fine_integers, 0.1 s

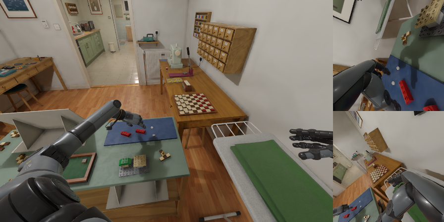R 506 -162 397, -2 88 -47, 96 -11 -25, 96, tips 17 -13 122, 29 106 124, 6 107 125, -18 107 121. L 578 514 92, 46 12 -88, -38 92 -8, 53, tips 17 1 124, 28 -93 125, 6 -44 75, -13 -40 67. Camera 126 43 683, 69 39 -60, 49 -87 0
50626,-16234,39663,-17109,-13150,-7578,9600,1684,-1269,12194,2906,10595,12350,560,10698,12462,-1797,10678,12109,57758,51408,9157,-5398,25859,324,5271,1667,81,12388,2776,-9292,12546,560,-4389,7479,-1309,-4009,6682

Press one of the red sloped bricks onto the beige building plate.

50604,-16277,39667,-17099,-13146,-7582,9600,1682,-1267,12195,2905,10593,12351,560,10697,12462,-1797,10676,12109,58621,51870,7472,-5174,25669,371,5291,1678,132,12373,2776,-9280,12518,560,-4382,7420,-1310,-4009,6744
